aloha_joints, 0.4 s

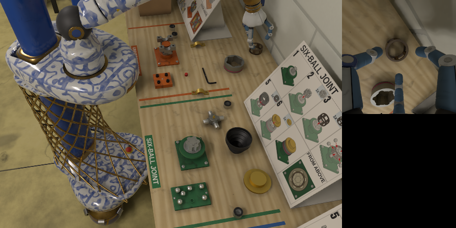R joints -47 66 8 46 -15 53 86, 531 521 66, 24 14 -96, 85 -50 14, 69, tips 0 -42 146, 37 22 146, -37 21 146. Torso joints 589. Base. Camera 751 -594 867, -32 56 -77, 87 49 0
[-0.818, 1.152, 0.135, 0.804, -0.268, 0.932, 1.506, 0.49, 0.000, -0.042, 0.146, 0.037, 0.022, 0.146, -0.037, 0.021, 0.146, 0.589, 0.000, 0.000, 0.000]

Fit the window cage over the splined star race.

[-0.826, 1.259, 0.132, 0.701, -0.267, 0.925, 1.491, 0.49, 0.000, -0.043, 0.146, 0.037, 0.022, 0.146, -0.037, 0.022, 0.146, 0.589, 0.000, 0.000, 0.000]
